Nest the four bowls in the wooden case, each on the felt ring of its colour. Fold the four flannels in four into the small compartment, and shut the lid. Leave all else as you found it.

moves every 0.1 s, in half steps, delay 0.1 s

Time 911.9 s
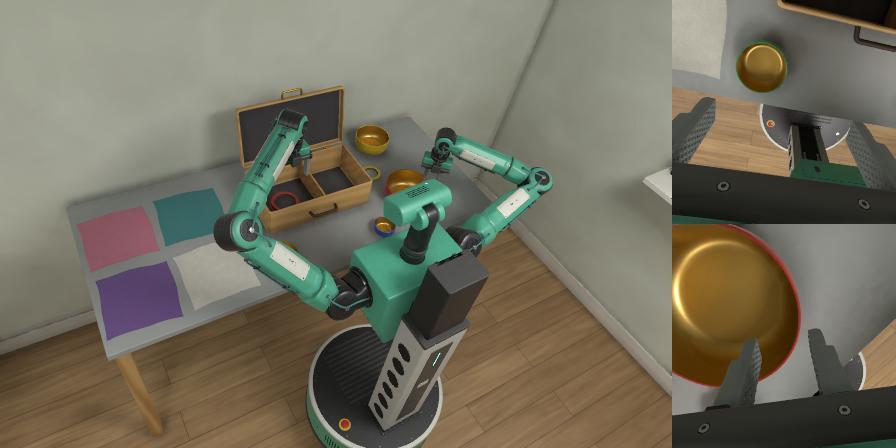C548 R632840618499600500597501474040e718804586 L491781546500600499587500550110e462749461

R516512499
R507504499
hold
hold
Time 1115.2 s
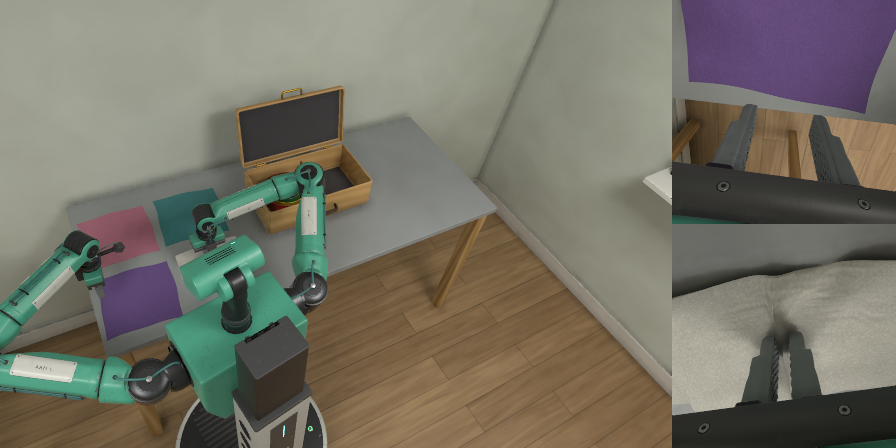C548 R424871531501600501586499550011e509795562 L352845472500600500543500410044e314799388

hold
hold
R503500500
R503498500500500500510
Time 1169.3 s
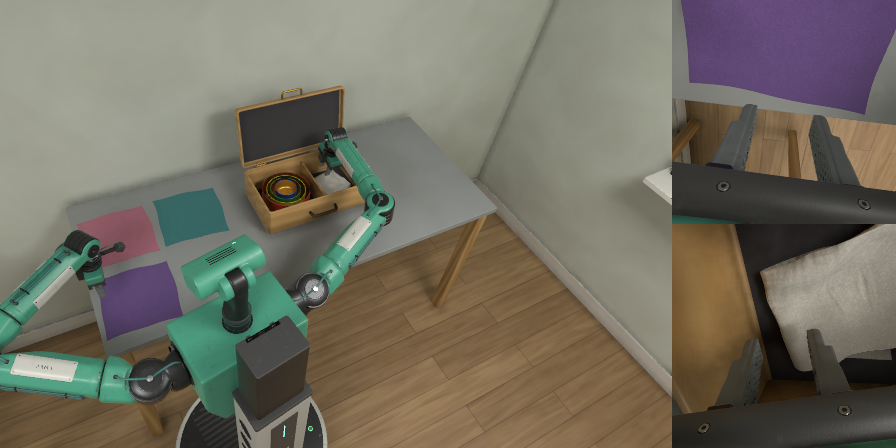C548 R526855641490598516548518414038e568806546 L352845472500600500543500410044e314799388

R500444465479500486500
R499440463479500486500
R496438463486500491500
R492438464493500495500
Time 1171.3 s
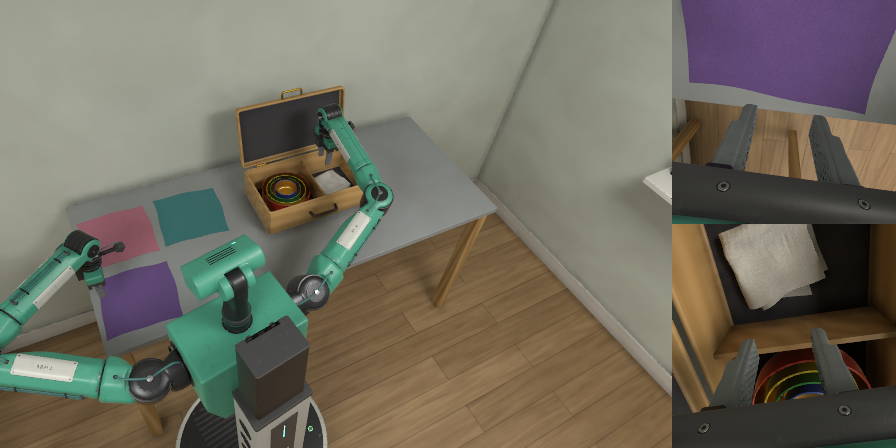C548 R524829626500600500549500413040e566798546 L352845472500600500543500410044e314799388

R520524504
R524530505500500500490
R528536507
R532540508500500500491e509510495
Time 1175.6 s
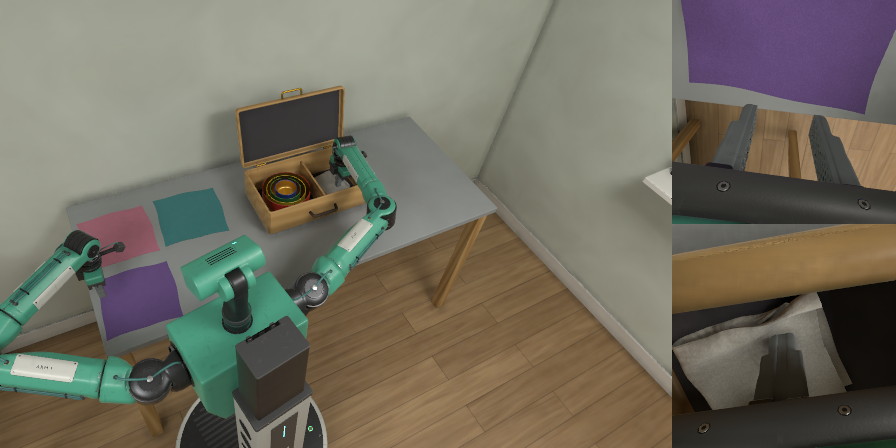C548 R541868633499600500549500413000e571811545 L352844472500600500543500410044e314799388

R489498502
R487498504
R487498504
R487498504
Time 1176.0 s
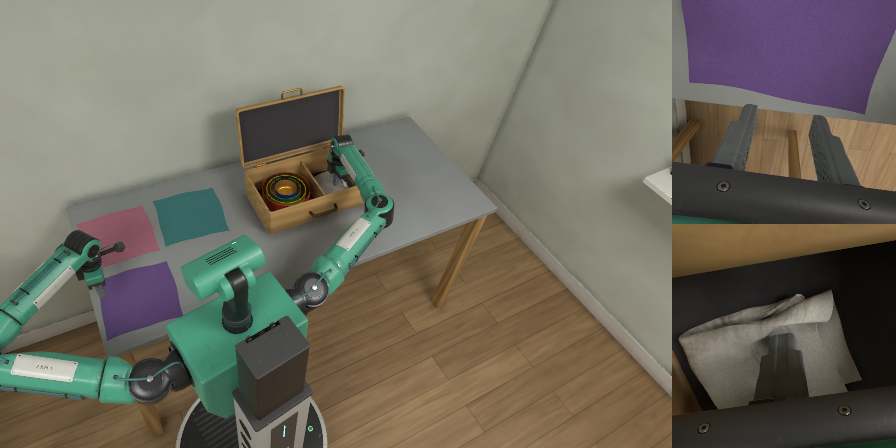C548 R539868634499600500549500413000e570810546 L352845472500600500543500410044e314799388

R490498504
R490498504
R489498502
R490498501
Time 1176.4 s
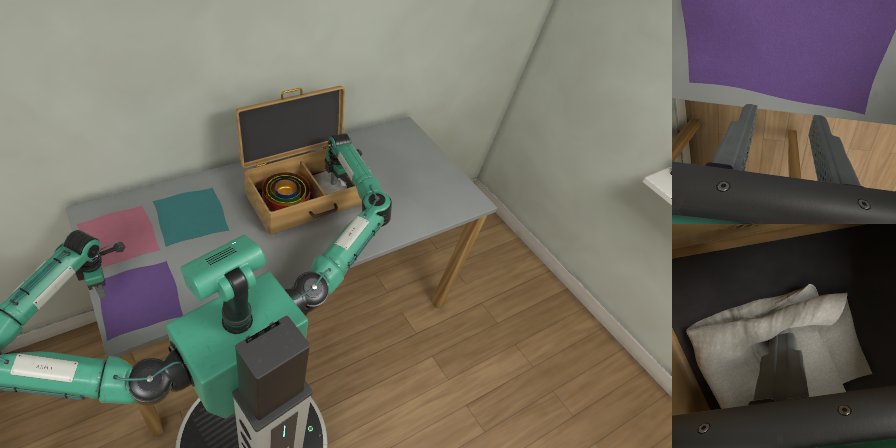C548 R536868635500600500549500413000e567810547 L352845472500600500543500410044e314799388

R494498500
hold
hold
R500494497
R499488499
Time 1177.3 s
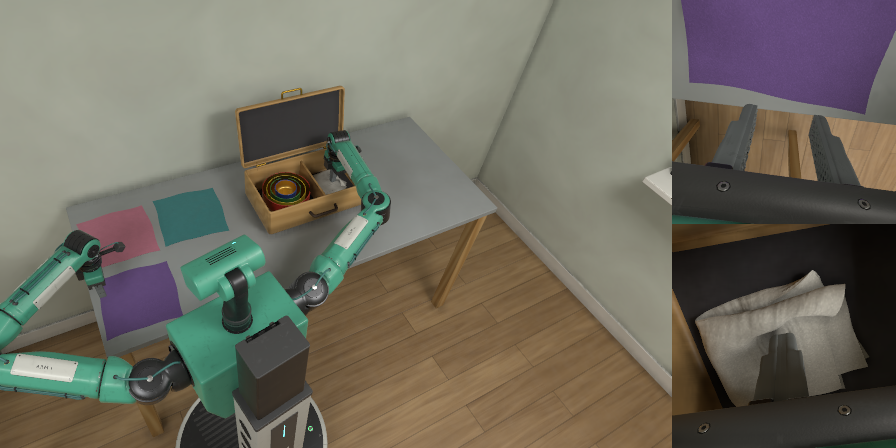C548 R536863636499600500549500413000e567808547 L352845472500600500543500410044e314799388

R499446496
R496440496501500499510
R492436491501500499509
R486434485500500500515
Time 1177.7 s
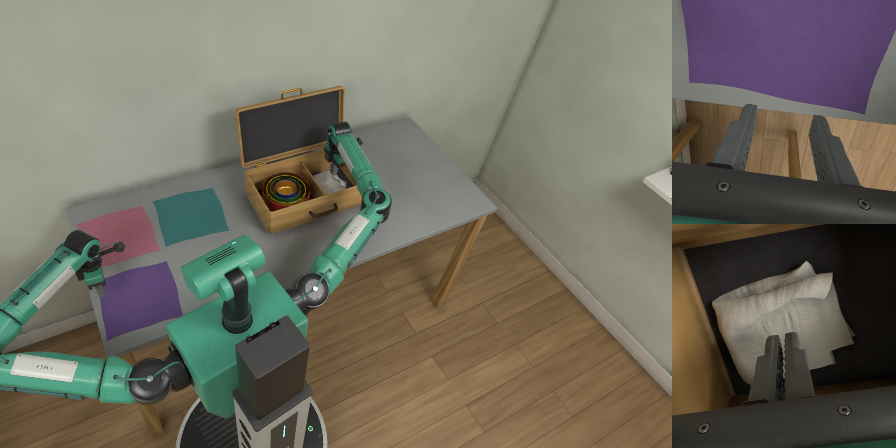C548 R535851635500600500549501413008e566805547 L352845472500600500543500410044e314799388

R478438479
R474442475500500500513
R471444475
R471450475500500500508e493478501
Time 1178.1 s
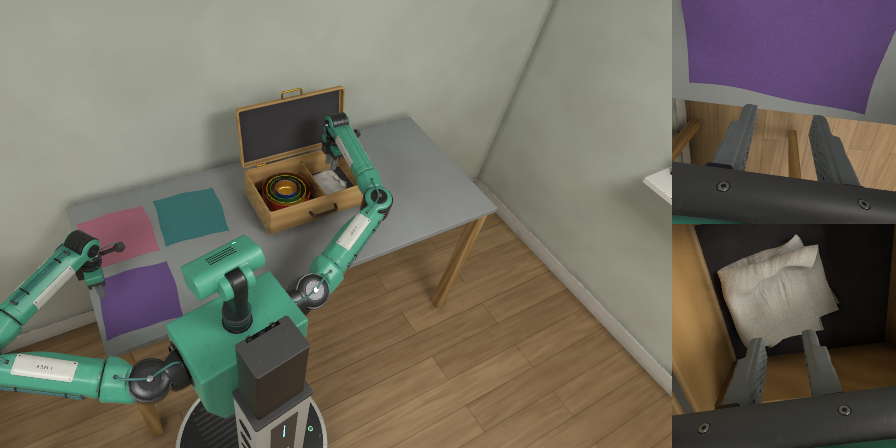C548 R529838631499600500549501413031e566802547 L352845472500600500543500410044e314799388

R476456476
R478462479500500500506
R482470484
R485476487
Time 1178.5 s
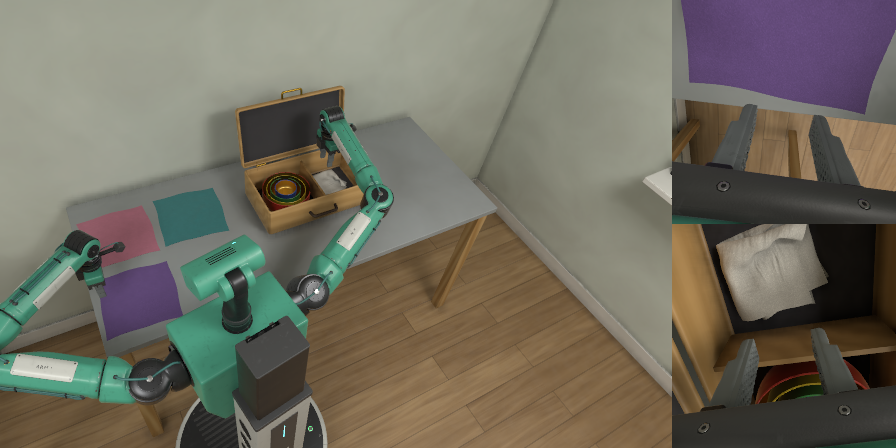C548 R524831627499600500549501413045e566799546 L352845472500600500543500410044e314799388

R491482490
R496488493
R499492496
hold
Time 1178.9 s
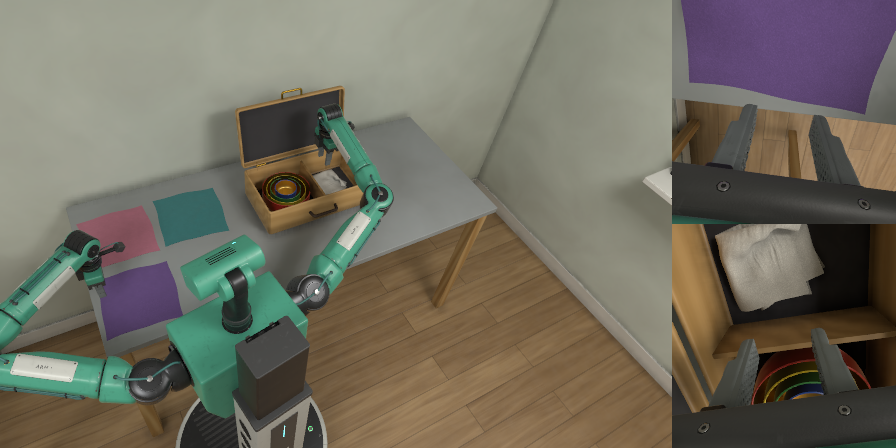C548 R523828626500600500549500413045e566798546 L352845472500600500543500410044e314799388

hold
hold
R501502499
R503506500500500500494
R507514505
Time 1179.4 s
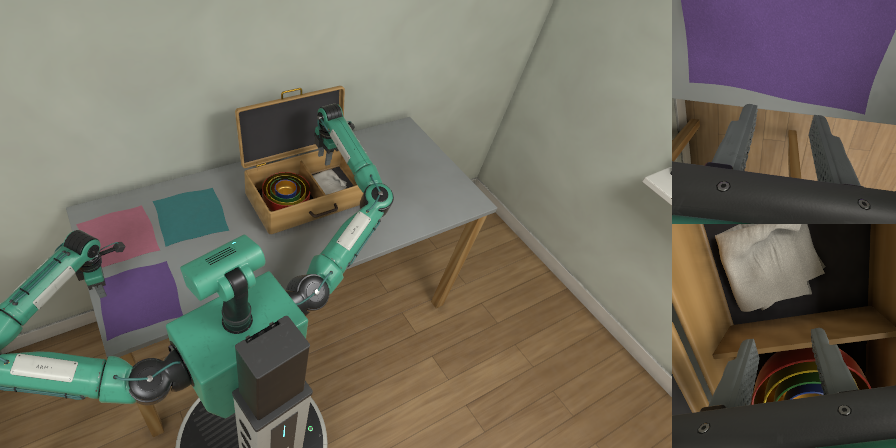C548 R523829626499600500549500413042e566799546 L352845472500600500543500410044e314799388

R510522507500500500488
R514532509
R518540514500498500488
R519546518
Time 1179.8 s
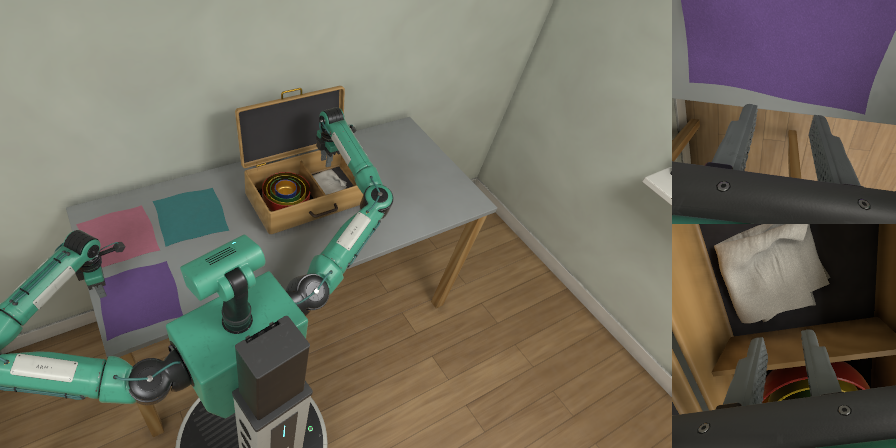C548 R526836629499600500550500413018e566801547 L352845472500600500543500410044e314799388

R522552518501500499491
R522556518
R522558518500500500493
R516558515
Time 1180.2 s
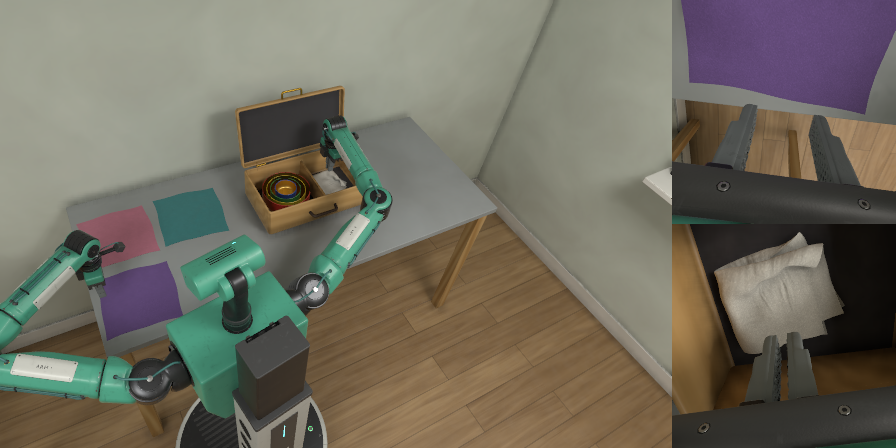C548 R531849634500600500550500413000e566805547 L352845472500600500543500410044e314799388

R512558510e496510504
R507554505e497508503
R503546500
R501538499
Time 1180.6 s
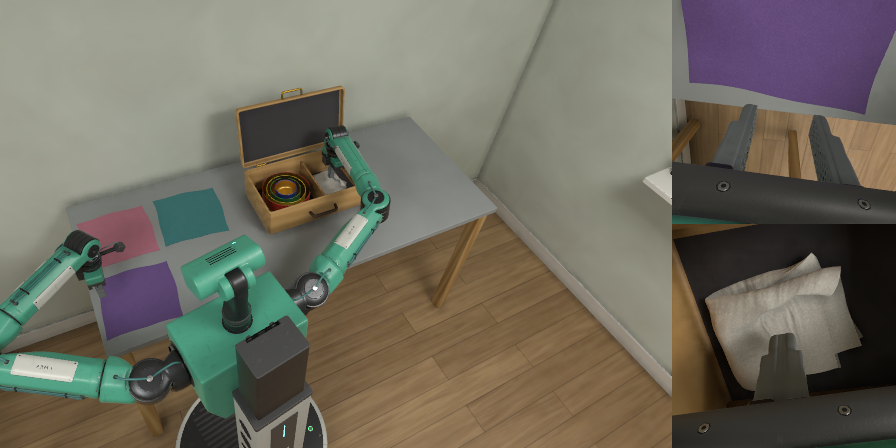C548 R533862635500600500550500413000e566808548 L352845472500600500543500410044e314799388

R500530500
R499520499
R499510496
R499502496
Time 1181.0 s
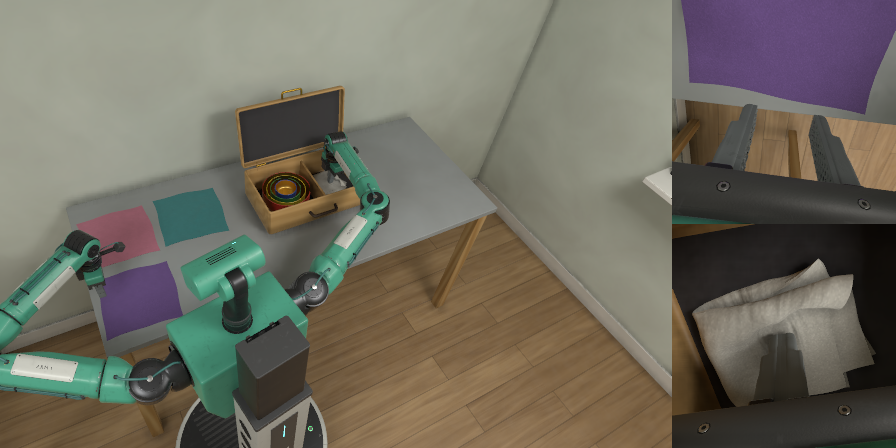C548 R533867636500600500550500413000e566809548 L352845472500600500543500410044e314799388

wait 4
R500498497
hold
R500500497
hold
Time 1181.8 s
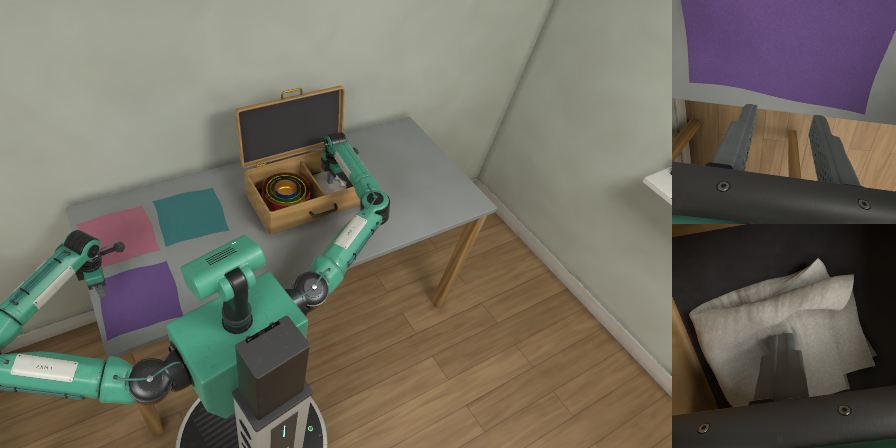C548 R533868636500600500550500413000e566809548 L352845472500600500543500410044e314799388

hold
R503498497
R504500496
R507500493
R509500492
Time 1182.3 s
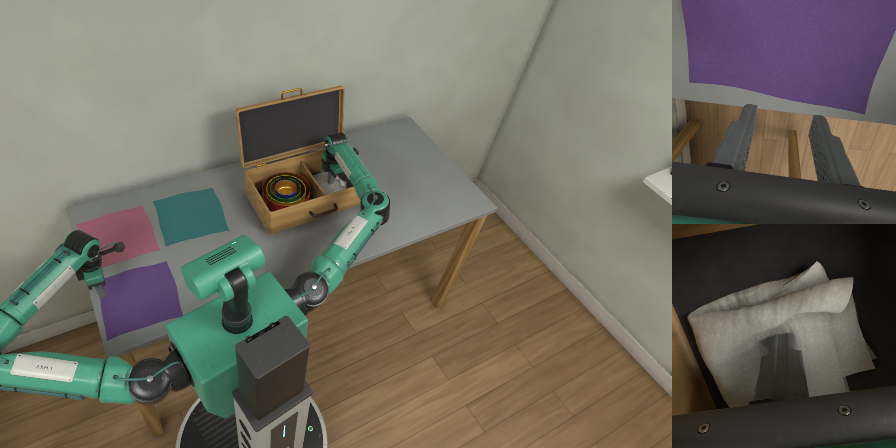C548 R534868635500600500550500413000e567810547 L352845472500600500543500410044e314799388

R510498493
R512498492
R512500492
R512500492
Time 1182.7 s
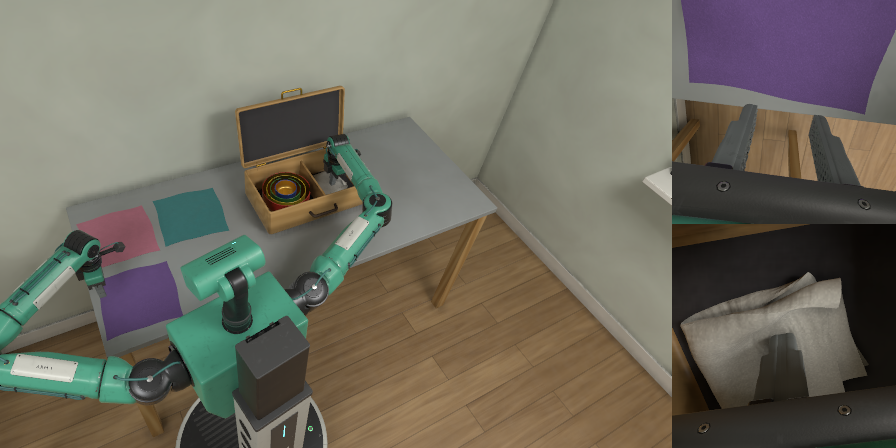C548 R536869634500600500550500413000e569810546 L352845472500600500543500410044e314799388

R510500493
R509498495
hold
R502500496
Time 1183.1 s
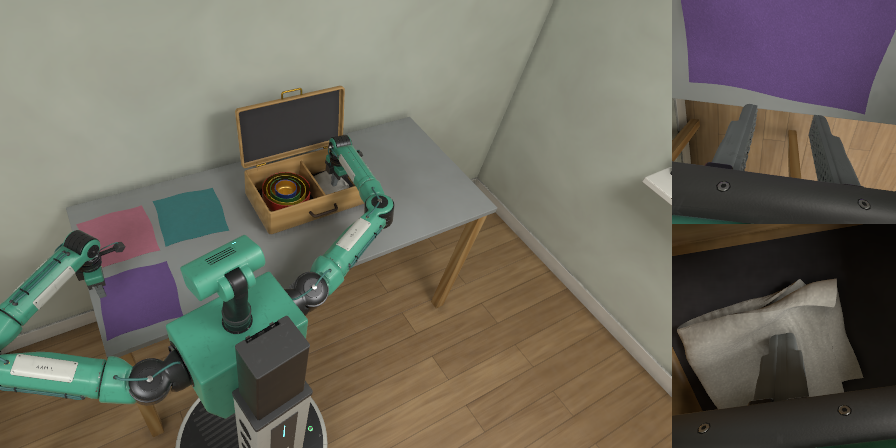C548 R538869633500600500550500413000e570811545 L352845472500600500543500410044e314799388

hold
hold
R500494497
R500490497
R500482497
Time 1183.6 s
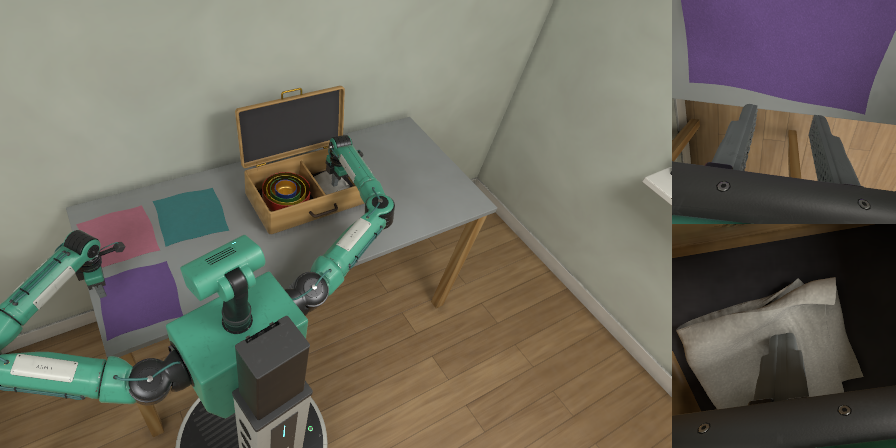C548 R538868633500600500550500413000e570811545 L352845472500600500543500410044e314799388

R500472497
R500462497
R500454497
R499446496
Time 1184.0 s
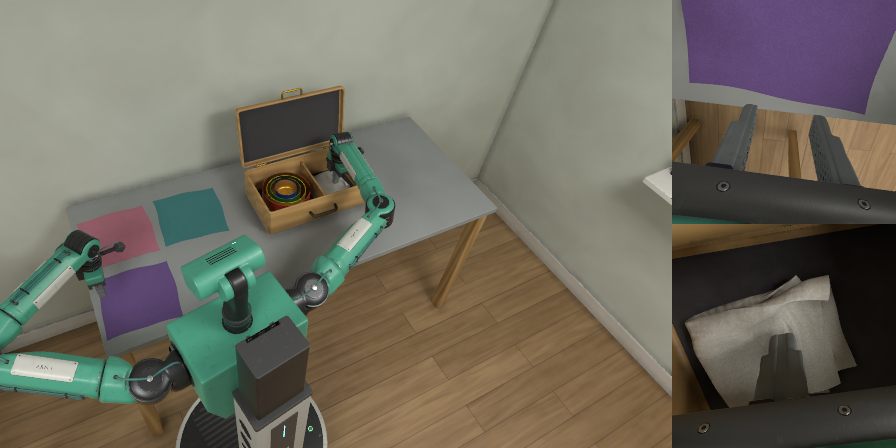C548 R538862633500600500550500413000e570809545 L352845472500600500543500410044e314799388

R496440493501500499510
R491434490501500499509
R485434487500500500519
R477438483
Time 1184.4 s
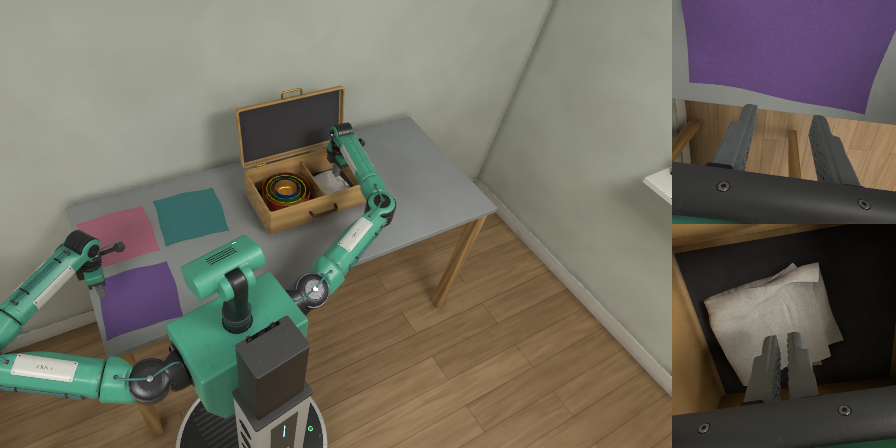C548 R537849632500600501550500413009e570806545 L352845472500600500543500410044e314799388

R471442478500500500513
R469446475
R469450475500500500508e493478501
R471456478
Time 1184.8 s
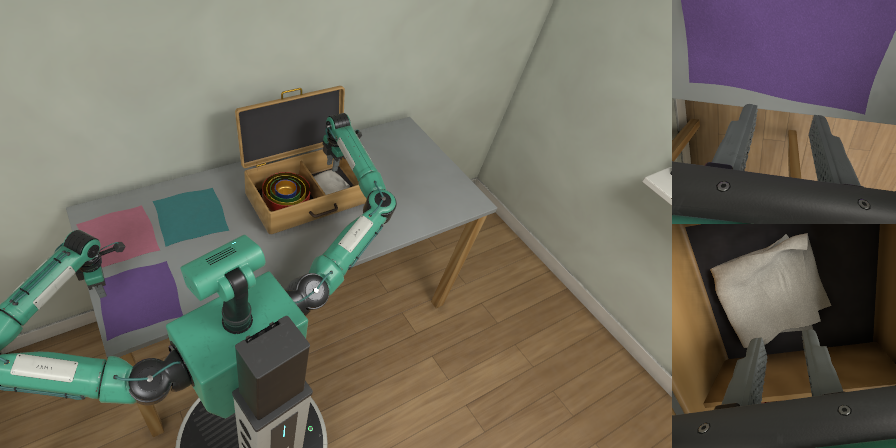C548 R531837628500600500550500413039e569803545 L352845472500600500543500410044e314799388

R477460481500500500505
R482470484
R485476487
R489482491
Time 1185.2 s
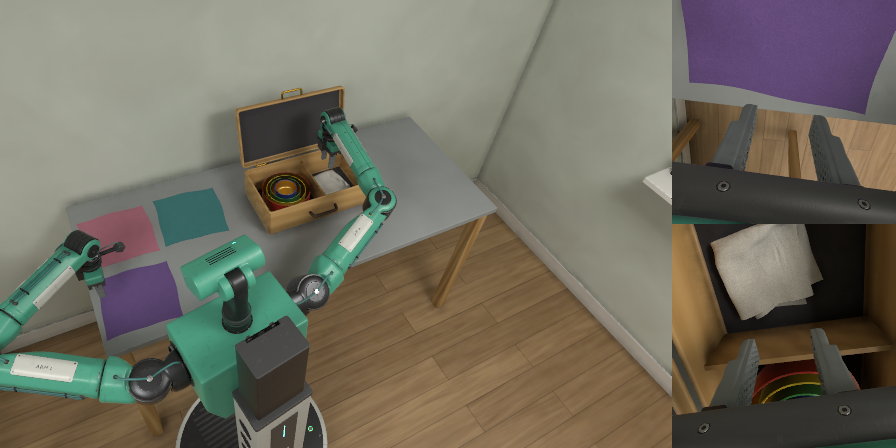C548 R526830624500600500550500413044e568800545 L352845472500600500543500410044e314799388

R493488493
hold
R500496497500500500503
hold
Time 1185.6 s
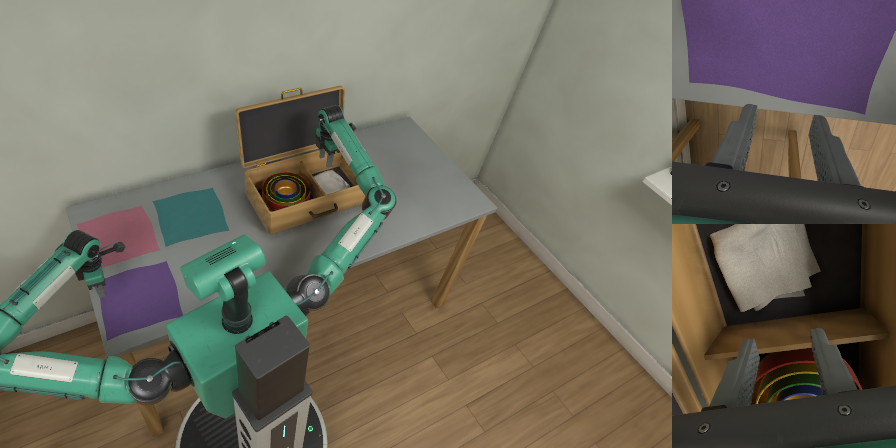C548 R525828624500600500550500413044e568800545 L352845472500600500543500410044e314799388

hold
hold
hold
R495498491
R488498484
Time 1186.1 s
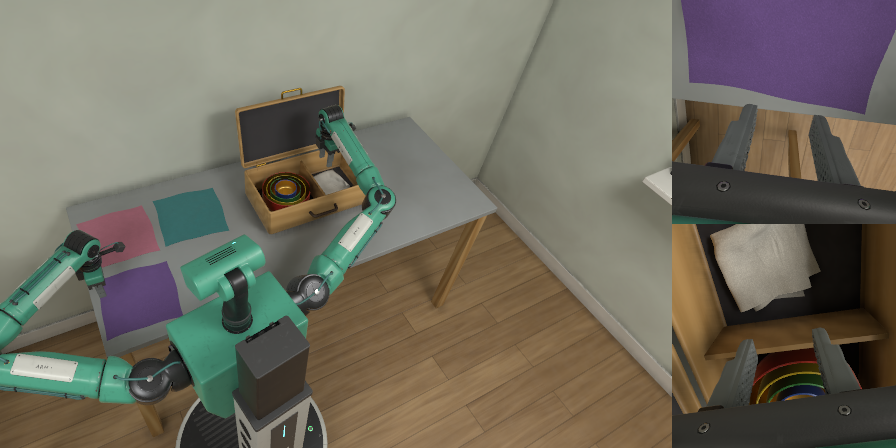C548 R524828623500600500550500413047e568800545 L352845472500600500543500410044e314799388

R479496474
R468496465
R457496453
R449498441
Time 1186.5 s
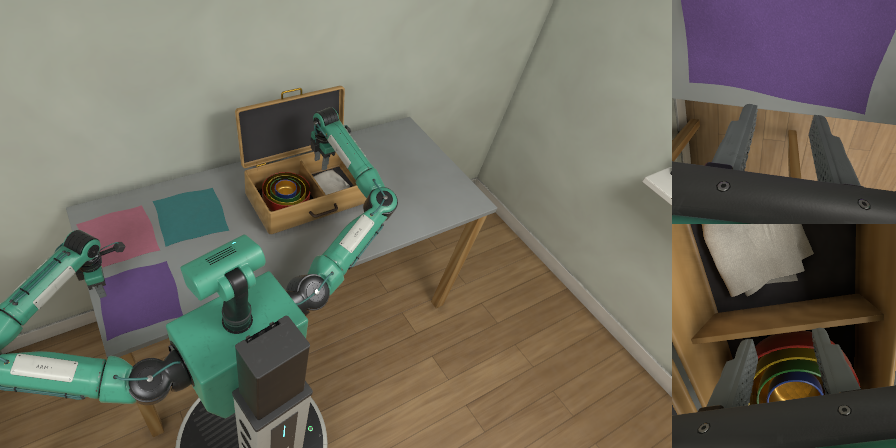C548 R519828618500600500550500413047e569801544 L352845472500600500543500410044e314799388

R439498431
R431498425e500492497
R427498420
R426496419
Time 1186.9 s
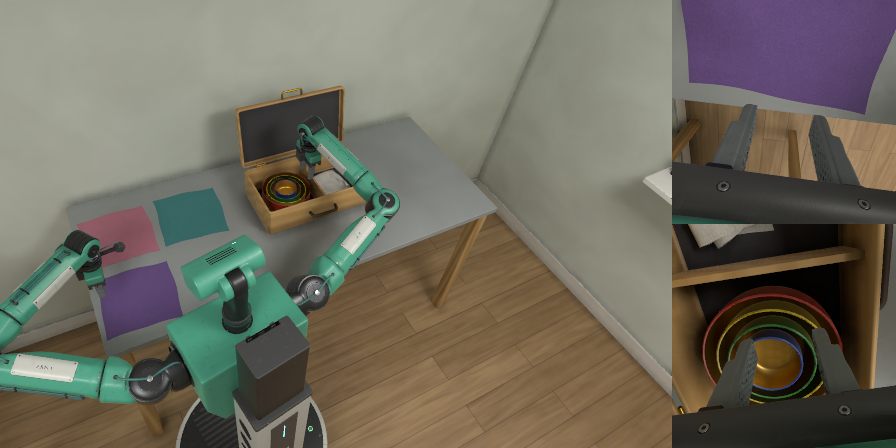C548 R503828601501600501550500413047e571801543 L352845472500600500543500410044e314799388

R426498419
R426500419
R426500419e477478510
R424498420
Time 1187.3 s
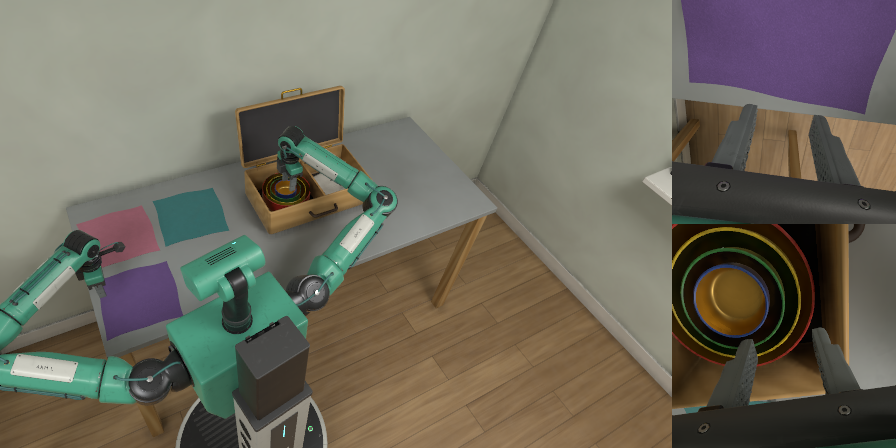C548 R487829584501600501550500413047e567798545 L352845472500600500543500410044e314799388

R424498420
R426500419
R426502419e455466516
R426502422499500501500
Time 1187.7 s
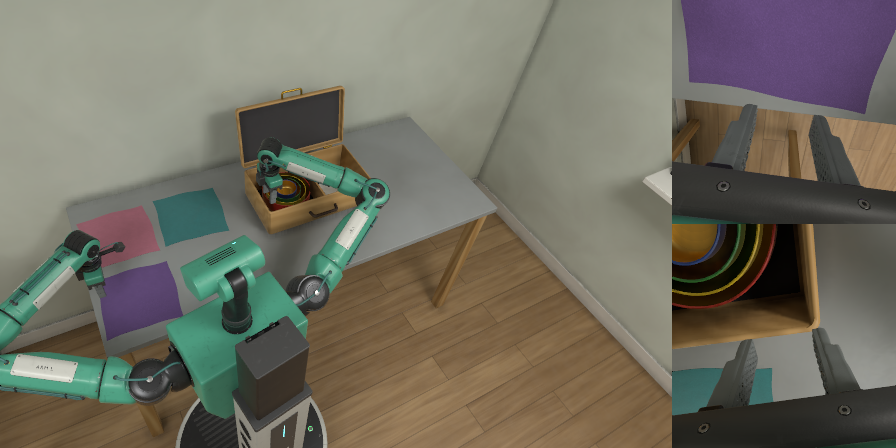C548 R470829567501600501550500413047e559792548 L352845472500600500543500410044e314799388

R426504422
R424508420
R426508422499502501500e430464515
R427510423e427462512
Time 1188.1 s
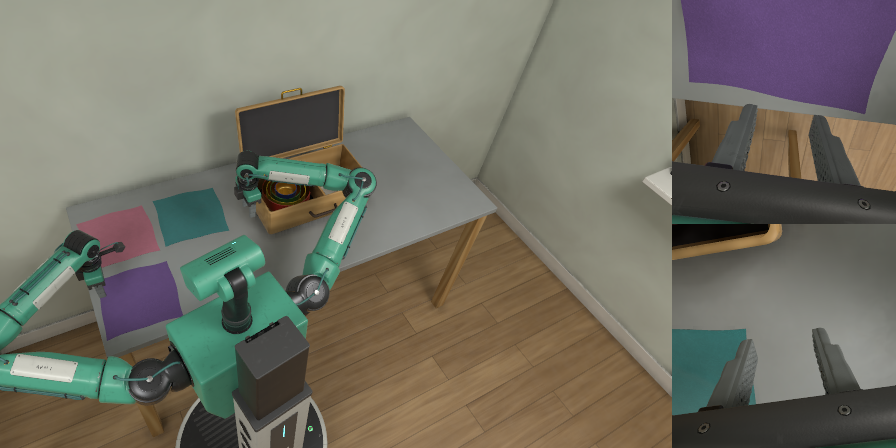C548 R453831550501600500549500413047e546785552 L352845472500600500543500410044e314799388

R425512425499502501500e419464512
R425514425499502501500e412468510
R425516425499502501500e409472507
R425518425499502501500e405476503
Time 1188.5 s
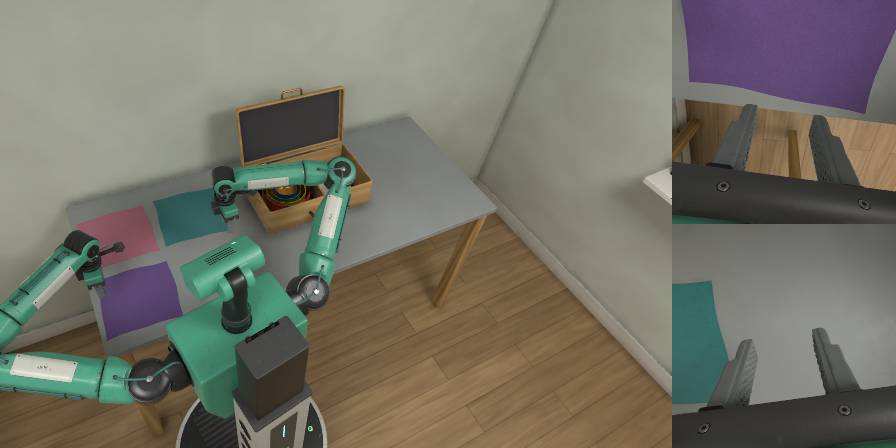C548 R436834533501600500548500412047e527777554 L352845472500600500543500410044e314799388

R425518425499502501500e401478499
R427518426499504501500e398480493
R425518427e397482488
R425518427499502501500
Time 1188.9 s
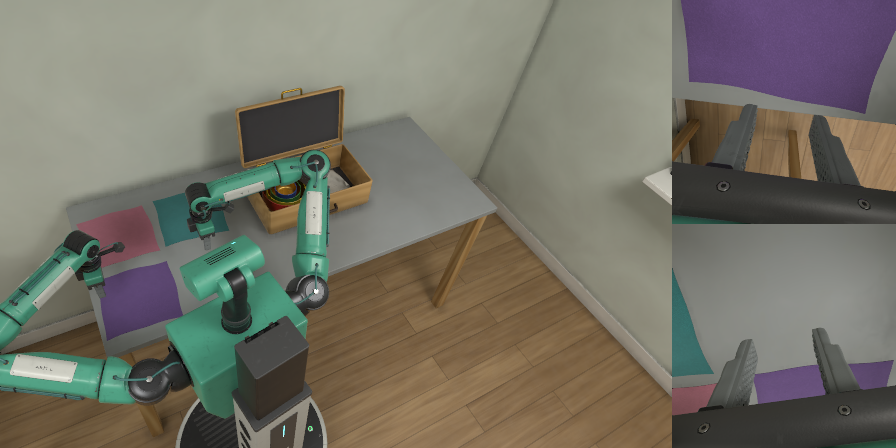C548 R420838517501600500546500411047e505772552 L352845472500600500543500410044e314799388

R428518427499502501500
R429518429500502500500
R436516436500502500500e411494471
R444514445499502501500
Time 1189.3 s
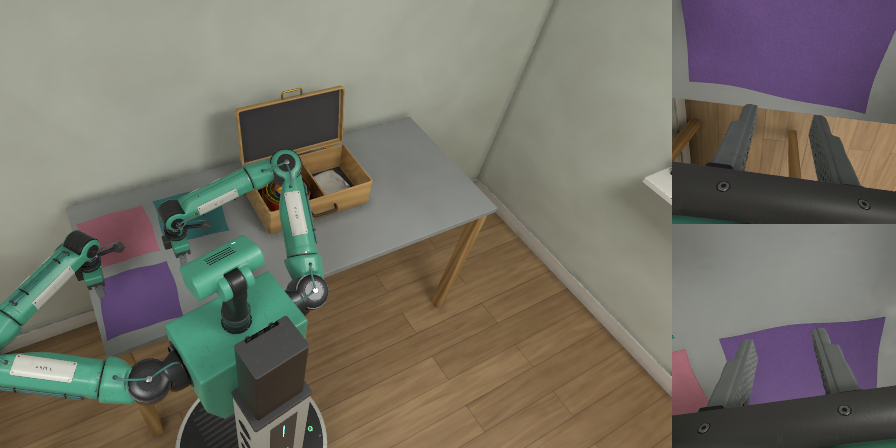C548 R404843502501600500544499410047e483770546 L352845472500600500543500410044e314799388

R457510456
R468508465499502501500
R478504476
R486502485
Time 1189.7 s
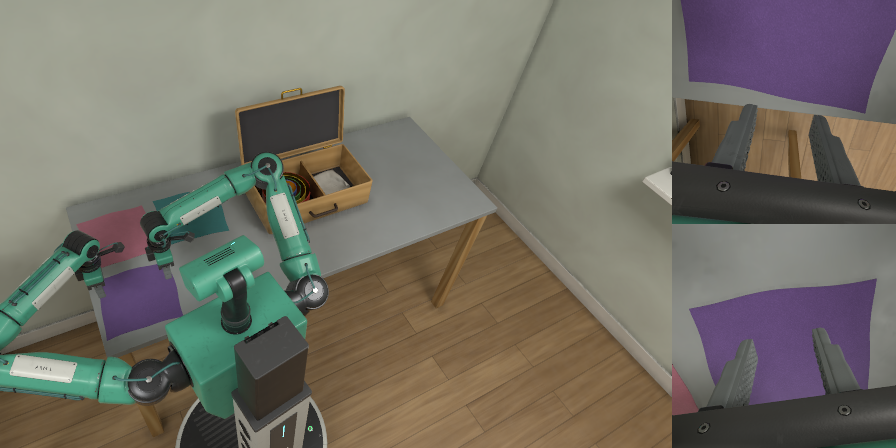C548 R395845494501600499543499410047e473770542 L352845472500600500543500410044e314799388

R496500493
hold
hold
hold
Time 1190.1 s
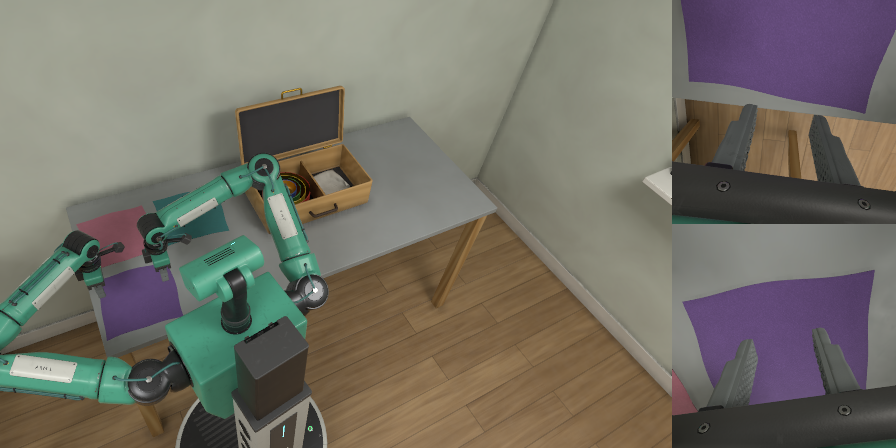C548 R394845493501600499543499410047e471770542 L352845472500600500543500410044e314799388

hold
R504500502
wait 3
R504502499 L503502500
R504508499 L503508500
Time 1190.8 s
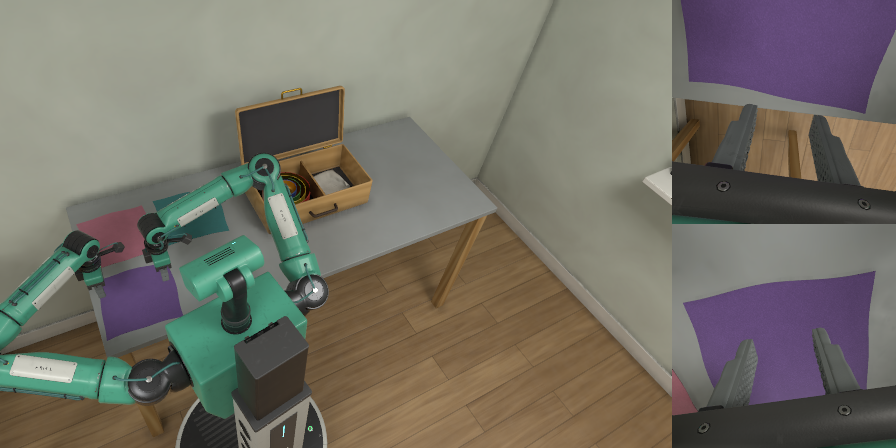C548 R395845493501600499543499410047e472771542 L352845472500600500543500410044e314799388

R503516500 L504516499
R503524500 L503524497
R504534502 L501534499
R504542502 L503540500
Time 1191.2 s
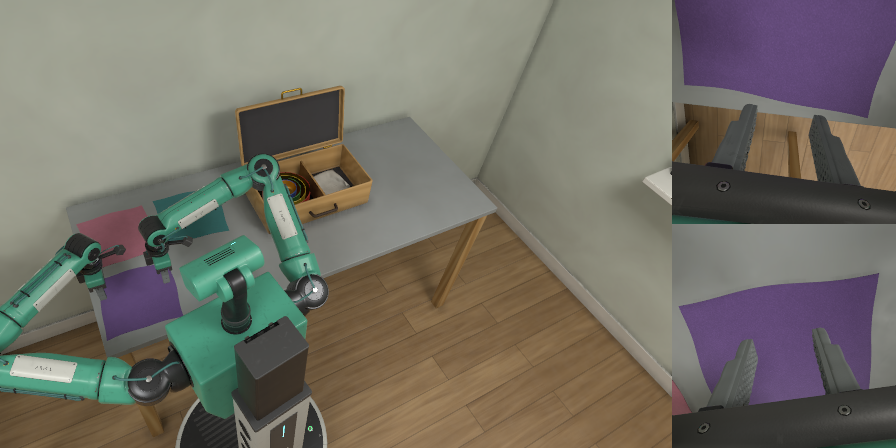C548 R395850493501600499543499410047e471773543 L352849472500600500543500410044e314802388

R504550502e487518504 L504548499
R504554502 L504554499
R503550500 L504552499
R503546500 L504546499e498514504
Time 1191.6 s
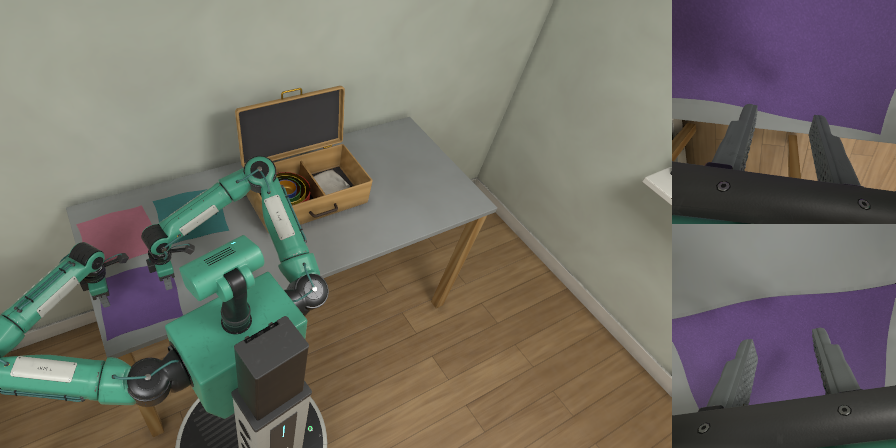C548 R395861494501600499543499410047e468777544 L352861472501600500543500410044e313807388

R503536500 L504536499
R506526500 L503526500
R504518499 L503518500
R503512500 L503510500
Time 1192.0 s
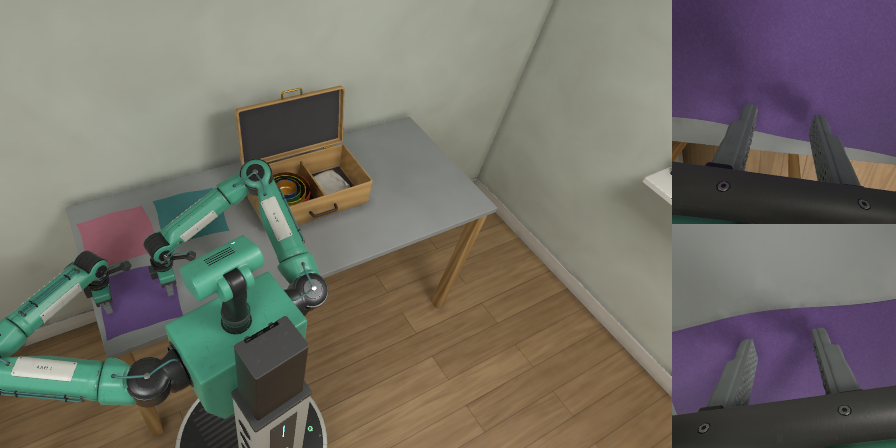C548 R396868494501600499543499410047e466780544 L352868472501600500543500410044e313808388

L503504500
hold
hold
L501496499
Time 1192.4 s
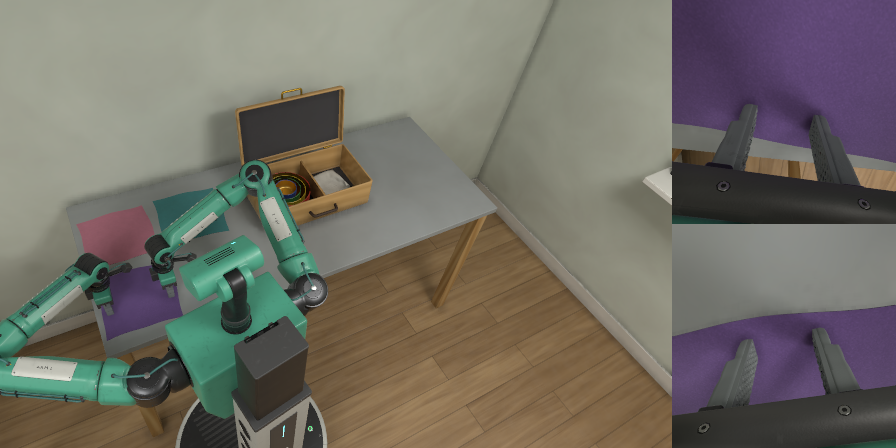C548 R396870494501600499543499410047e466781545 L352870472501600500543500410044e313809388

hold
hold
L503500500
R503502500 L503502500
R503504500 L503504500
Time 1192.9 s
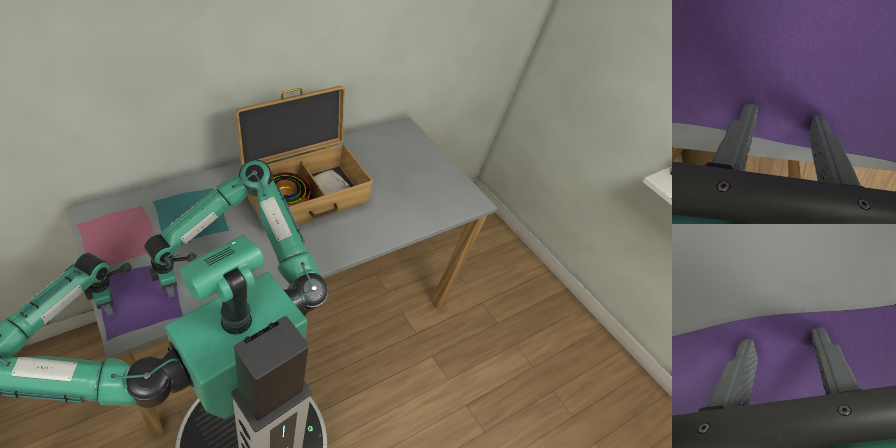C548 R396870494501600499543499410047e466781545 L352870472501600500543500410044e313809388

R501504499 L503504500
R501504499 L501504499
R503506500500500500497 L501504499
R503506500500500500496
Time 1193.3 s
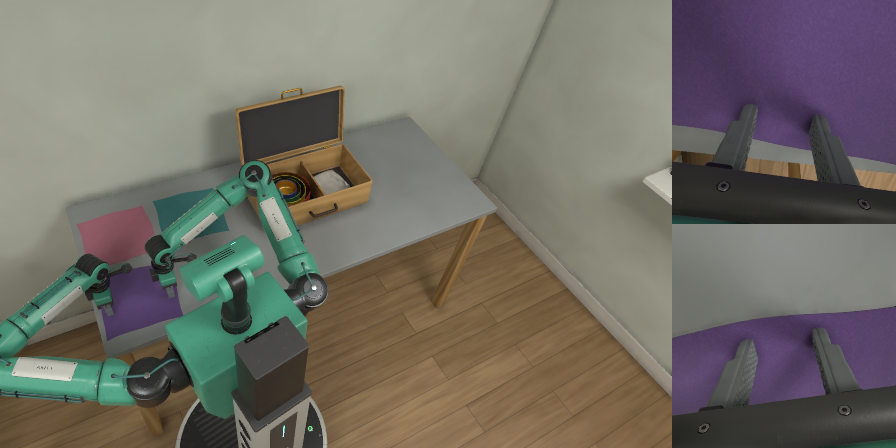C548 R396871494501600500543499410045e466781545 L352871472500600500543500410044e313809388

hold
R503504497500500500503
hold
hold
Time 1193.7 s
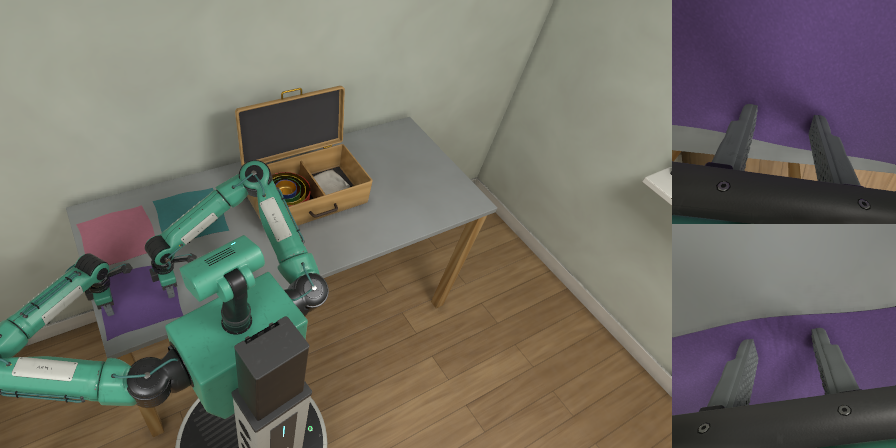C548 R396871494501600500543500410046e465781545 L352871472501600500543500410044e313809388

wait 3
R503504500499500501490 L501504499500500500493
R503504500499500501490
hold
hold
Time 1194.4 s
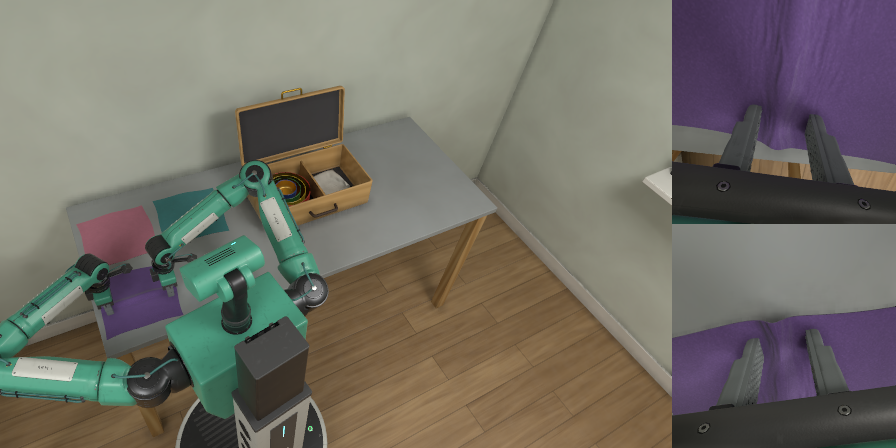C548 R396871494500600500543500410037e466781545 L352871472500600500543500410037e313810388

R501504499499500499494 L503504500500500500492
hold
R503504500500500500500
hold
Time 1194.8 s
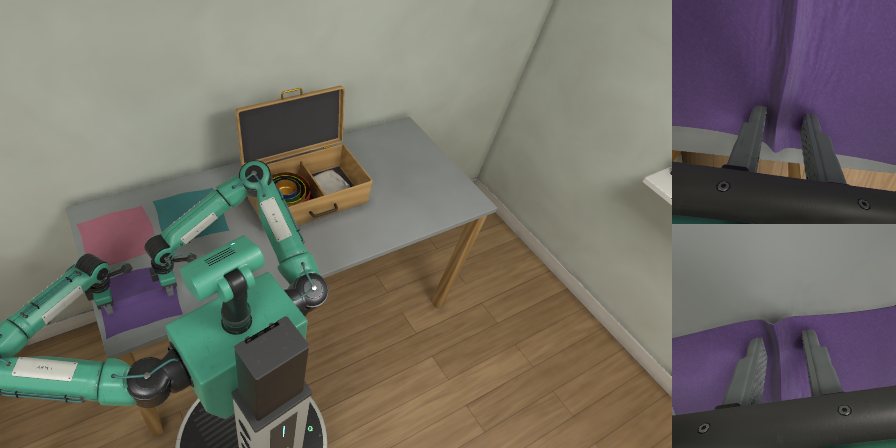C548 R396871494501600500543499410031e466782545 L352871472500600500543500410030e313809388

R504506499500500500492 L501504499500500500493
hold
R503504500
hold
R503504500500500500492 L503504500500500500492
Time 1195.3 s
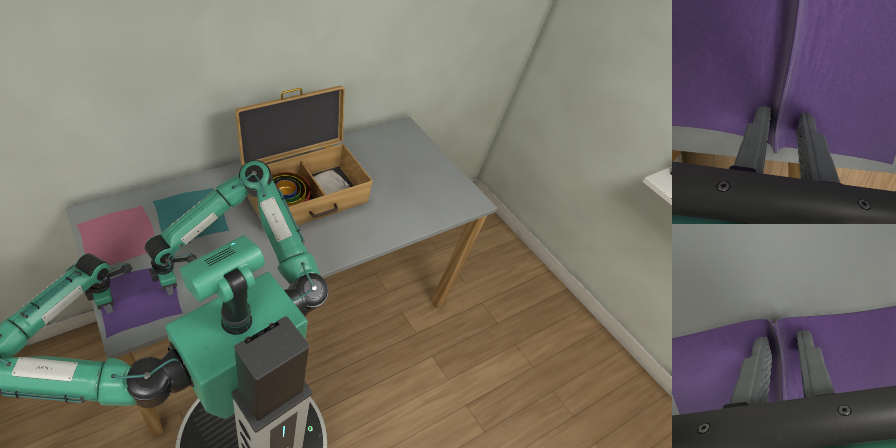C548 R396871494501600500543499410023e466782545 L352871472500600500543500410023e313810388

hold
hold
hold
R503506500500500500494 L501504499500500500494
hold
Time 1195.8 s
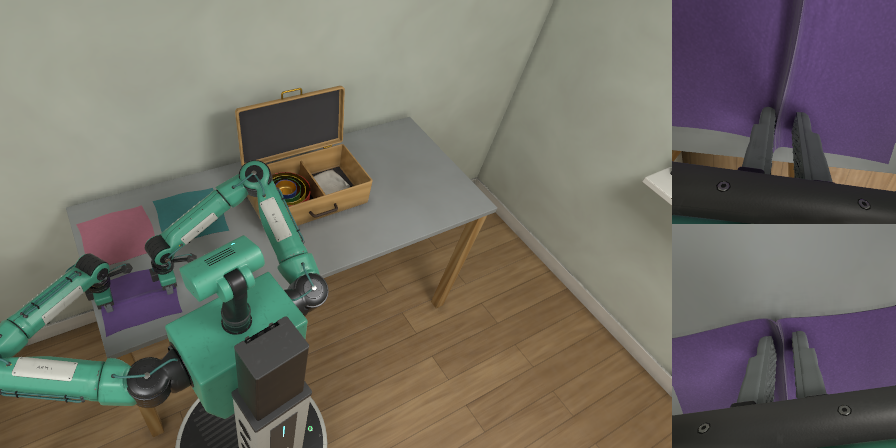C548 R396871494501600500543500410009e466781545 L352871472500600500543500410009e313809388

R503504500
hold
R503504500500500500495 L501504499500500500495
L501504499500500500495
R503506497
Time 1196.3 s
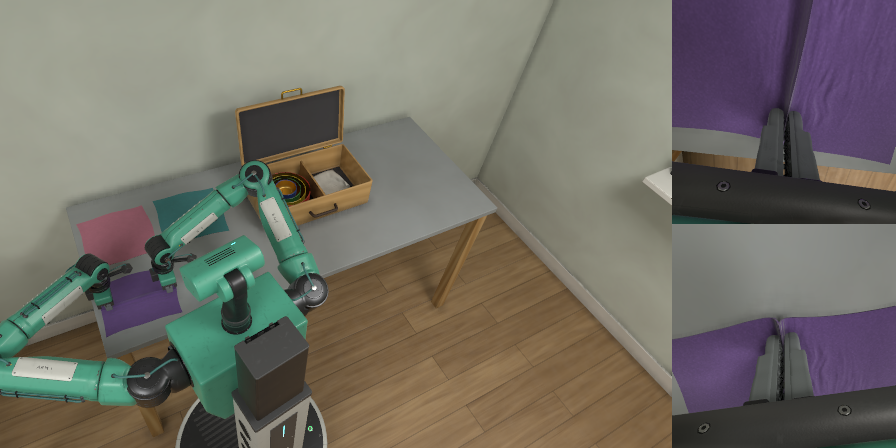C548 R396871494500600500543500410003e466781545 L352871472500600500543500410002e313810388

hold
R504504499
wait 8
R503506497
hold
hold
R503504500
L501506499
hold
L501504499
R503506497
hold
hold
R503504500
hold
hold
hold
hold
R504506499
hold
hold
